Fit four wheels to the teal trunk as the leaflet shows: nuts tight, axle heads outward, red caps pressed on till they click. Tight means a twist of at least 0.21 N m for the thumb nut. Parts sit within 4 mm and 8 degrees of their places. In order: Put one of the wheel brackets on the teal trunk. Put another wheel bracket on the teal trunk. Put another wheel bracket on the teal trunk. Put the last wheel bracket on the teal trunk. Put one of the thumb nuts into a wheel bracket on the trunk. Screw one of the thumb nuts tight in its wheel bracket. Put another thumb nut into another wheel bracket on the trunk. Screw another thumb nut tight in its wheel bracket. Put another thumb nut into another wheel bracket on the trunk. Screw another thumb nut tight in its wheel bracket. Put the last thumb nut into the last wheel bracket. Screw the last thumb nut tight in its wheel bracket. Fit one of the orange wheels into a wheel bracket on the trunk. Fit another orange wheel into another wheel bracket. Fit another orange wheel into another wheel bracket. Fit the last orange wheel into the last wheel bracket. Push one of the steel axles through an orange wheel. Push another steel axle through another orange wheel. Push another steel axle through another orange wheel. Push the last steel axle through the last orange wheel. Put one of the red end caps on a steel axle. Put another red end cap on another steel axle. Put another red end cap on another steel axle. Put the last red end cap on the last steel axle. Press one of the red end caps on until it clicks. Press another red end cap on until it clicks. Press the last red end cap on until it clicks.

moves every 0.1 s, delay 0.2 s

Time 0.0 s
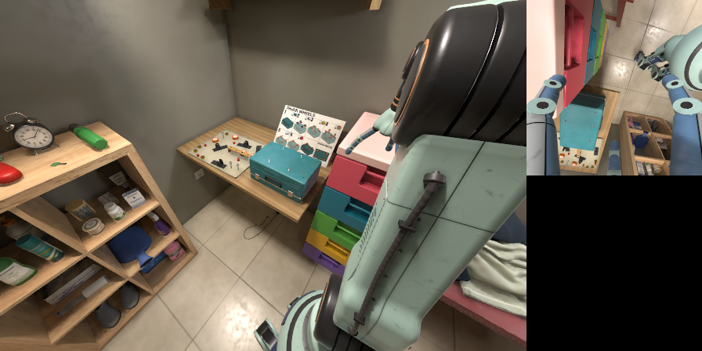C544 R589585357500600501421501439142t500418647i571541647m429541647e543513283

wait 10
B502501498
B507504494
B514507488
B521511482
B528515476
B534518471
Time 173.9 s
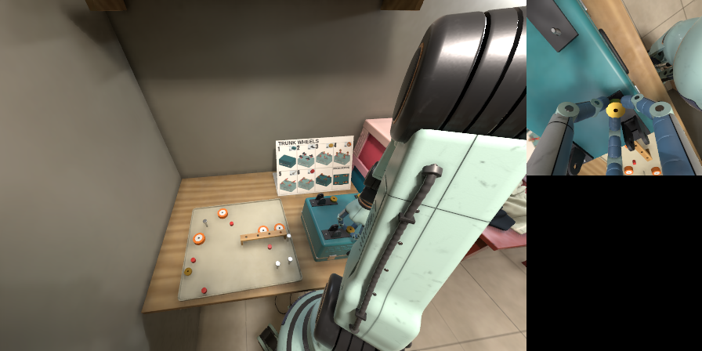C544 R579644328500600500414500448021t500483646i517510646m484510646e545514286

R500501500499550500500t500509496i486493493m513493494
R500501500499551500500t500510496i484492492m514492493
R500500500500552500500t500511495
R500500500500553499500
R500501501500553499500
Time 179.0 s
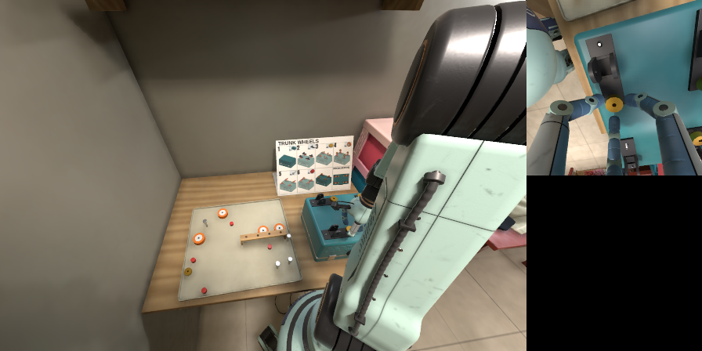C544 R579642328500600500550500587034t500475647i522513647m478513647e544513283

R500500500501443500500
R500500500501442500500
R500500500500443500500
R500500500500443500500
R500500501500444500500
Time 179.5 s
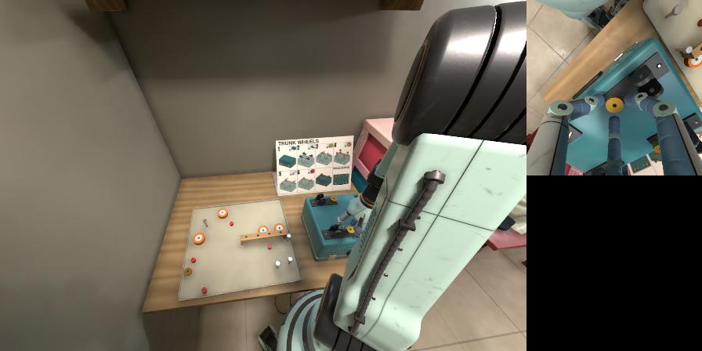C544 R579642328499600501447499585034t500475647i522513647m478513647e544513283

R500500500500443500500
R500500500500443500500
R500501500500444500500
R500502500500448500500
R500502500500467500500
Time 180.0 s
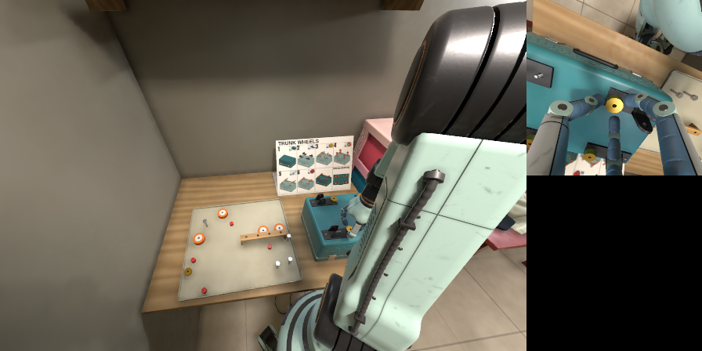C544 R579642328500600500400500491034t500475647i522513647m478513647e544513284

hold
hold
hold
R500503500500502500500t500505500i495497500m505497500
R500506500500504500500
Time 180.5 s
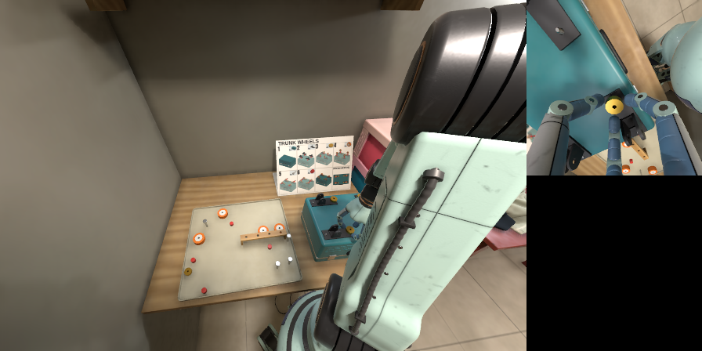C544 R579642328500600499417500444034t500475647i522513647m478513647e544513284

R500505500500510500500t500505500i495497500m505497500
R500502500500518500500t500505500i495496499m506497499
R500501500500532500500t500505500i499499499m501499499
R500500500500545500500t500503499i495498498m505497498
R500500499500551499500t500507496i489495495m510493495
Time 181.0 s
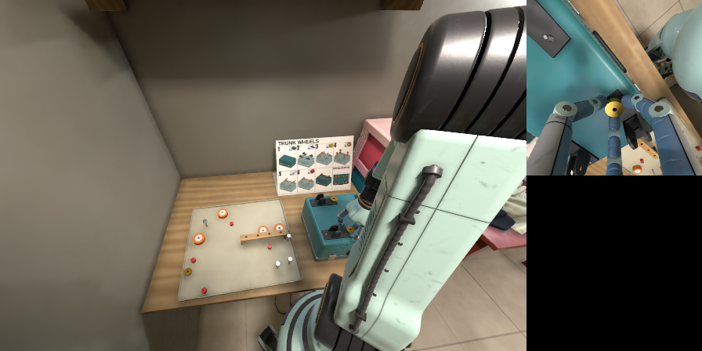C544 R579644328500600499409500458024t500480647i517510647m482511648e545514286

R500500499500553499500t500511494i483492492m515490492
R500500500500552500500t500512494i483491491m516490491
R500500500500552500500
R500500500500552499500t500511495m515492492
R500500500500551499500
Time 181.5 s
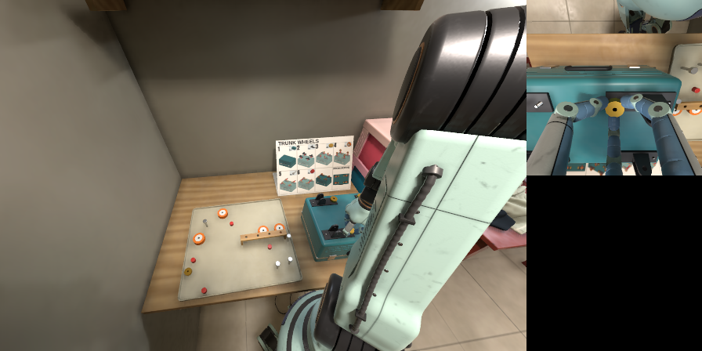C544 R579644328500600500408500539021t500482646i517509647m484509647e545514286

R500499500500552500500i483492491
R500499500500552500500
R500500500500552499500
R500500500500552499500
R500499500500552500500
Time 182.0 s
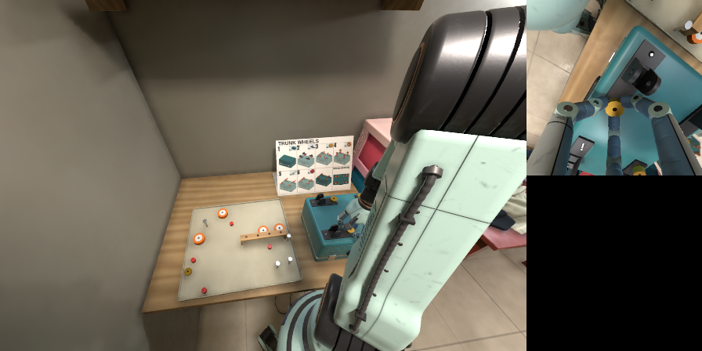C544 R579644328500600500493500600021t500482646i517509647m484509646e545514286

R501499501500552500500
R501500501500552499500
R500499500500551499500m515494492
R501499500500552499500
R501500500500553499500
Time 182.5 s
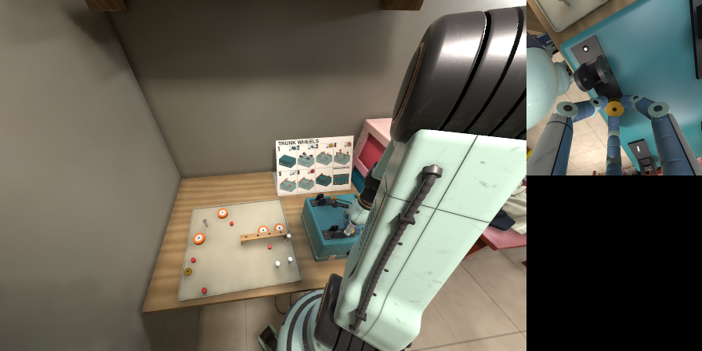C544 R579644328501600499580500560021t500481646i517509647m484508646e545514286

R501499500500551500500
R501499500500551500500
R501499500500552499500
R501499500500552499500
R501499500500552499500
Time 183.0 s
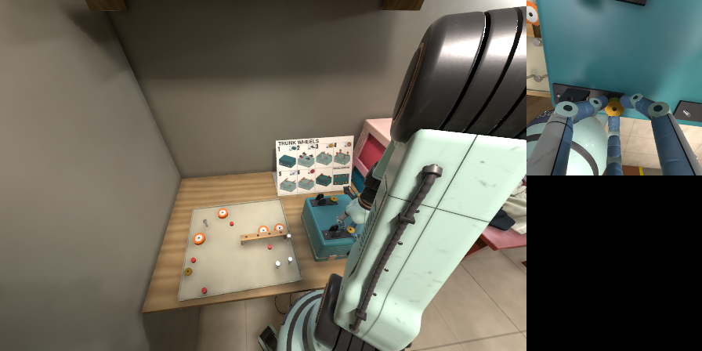C544 R579644328500600499594500466021t500481646i517508647m484509646e545514286

R501499500500552499500
R501499500500552499500
R501499500500552499500
R501499500500552500500
R501499499500548500500
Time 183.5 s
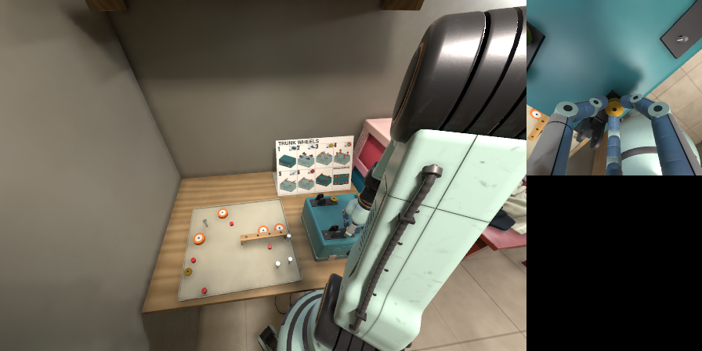C544 R579644328500600499523499403021t500481646i516509647m484509646e545514286

R501499499499530500500
R501499499499510500500
hold
hold
R500500500500500500500
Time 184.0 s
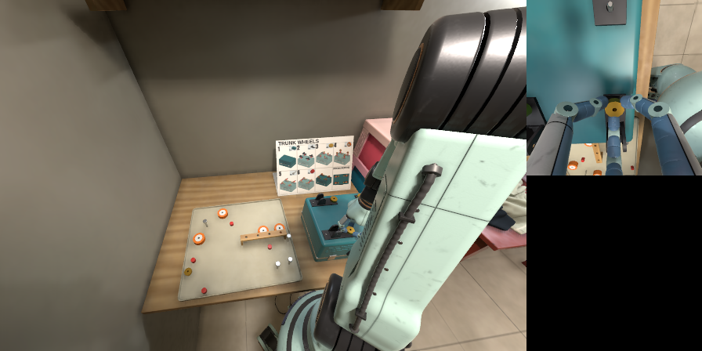C544 R579644328499600499457499410021t500482646i516509647m483509646e545514286

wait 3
R500500500500500500500
hold
hold
Ri484492492m516494493
Rt500508496i488495494m511496495
R500499499500498500500t500502499i496498499m503499499
R500498499500496500500t500499500i501500500m499500500
R500497499500493499500t500497500i503501500m497502500
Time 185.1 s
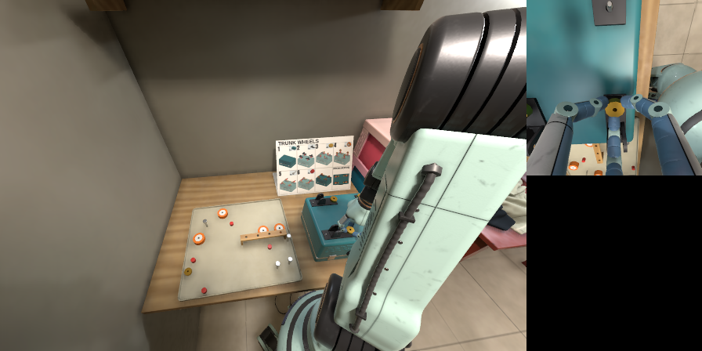C544 R579644328500600499457499410021t500482646i516510647m483509647e545514286

R500496499501487499500t500495500i504502500m496503500
R500495499501468500500
R501494500500451500500t500498500i503502500
R500496500500445500500t500499500m499501500
R500498500500443501500
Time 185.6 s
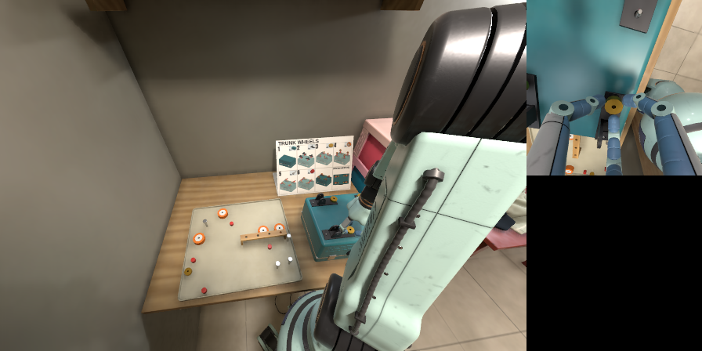C544 R579643328501600500484500401030t500477646i520511647m480511647e544513284

R500499500500443501500
R500500500501443501500t500499500
R500500500501443500500
R500500500500443500500
R500500500500444500500
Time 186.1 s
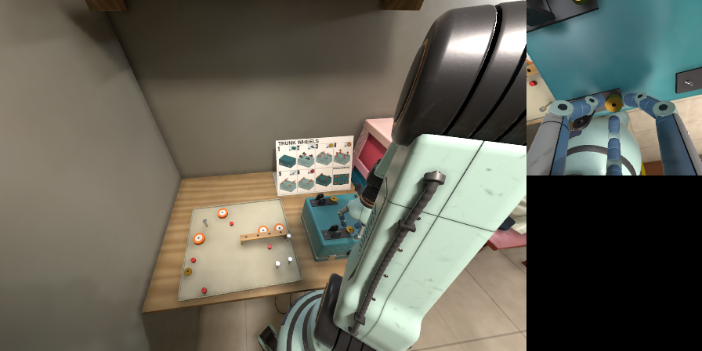C544 R579641328500600501585501448033t500475646i522512647m479512647e544513283

R500500500500443501500
R500500500500444501500
R500500500500444500500
R500500500500443500500
R500500500500443501500
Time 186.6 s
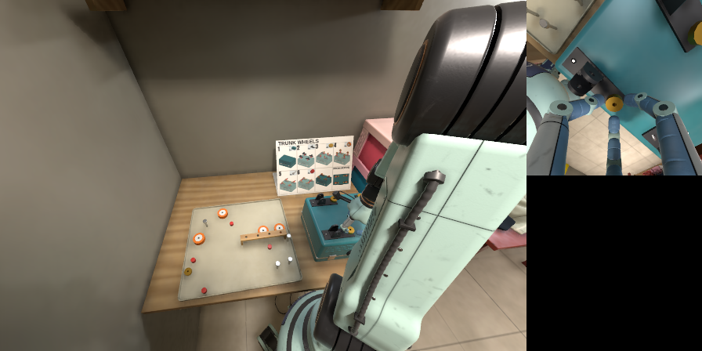C544 R579641328499600500586500551034t500475646i522512647m479512647e544513283

R500500500500444501500
R500500500501443500500
R500500500501443500500
R500500500500444500500
R500500500500443500500
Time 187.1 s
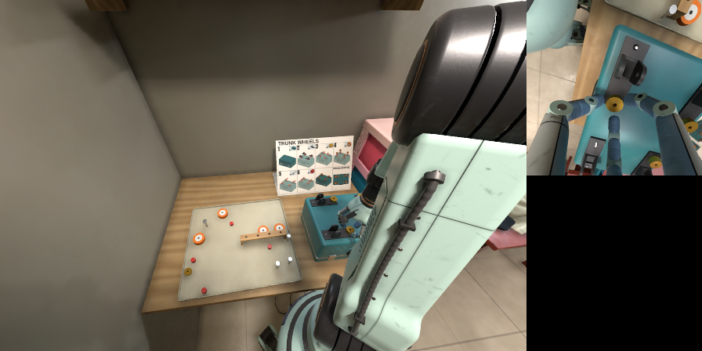C544 R579641328499600500495500600034t500475646i522512647m479512647e544513283

R500500501500444500500
R500500500500444500500
R500500500500443500500
R500500500500443500500
R500500500500444500500
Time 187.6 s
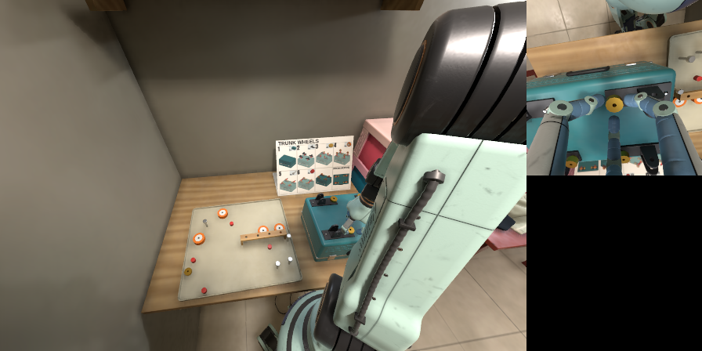C544 R579641328500600499409500542034t500475646i522512647m479512647e544513284

R500501500500444500500
R500502500500449500500
R500502500500470501500
hold
R500500500500499500500
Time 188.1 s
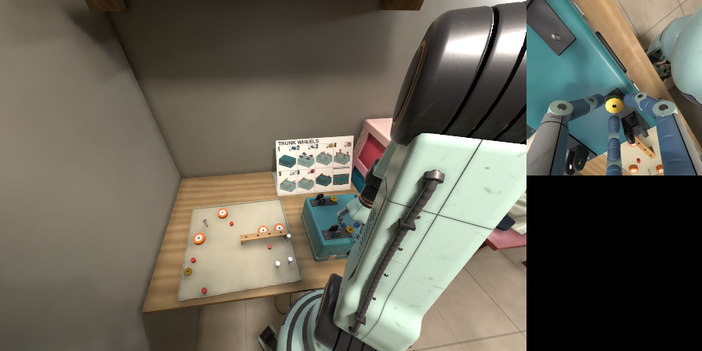C544 R579642328501600499416500446034t500475646i522512647m479512647e544513284

hold
R500501500t500504500i495497500m505497500
R501504500500502500500
R501507499500505500500t500504500i495497500
R500505499500511500500t500504500i495497499m501500499
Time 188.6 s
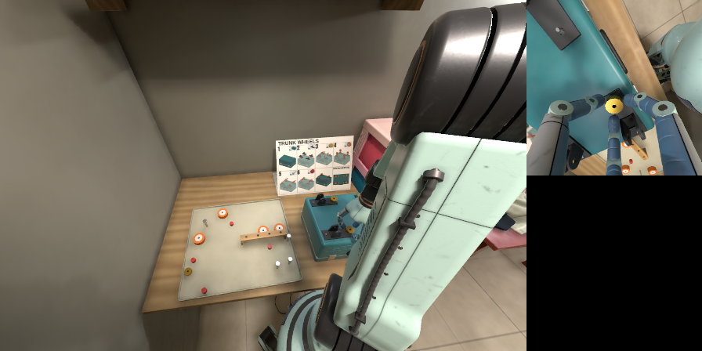C544 R579642328500600500417500444030t500477646i520511647m480511647e544513284

R500502500500519500500t500504500i495497499m501500499
R500501500500533499500t500504500i499500499
R500500500500546499500t500503499i495498498m506495498
R500500500500551499500t500507496i489495494m513491494
R500500500500552500500t500511494i483492491m517489491
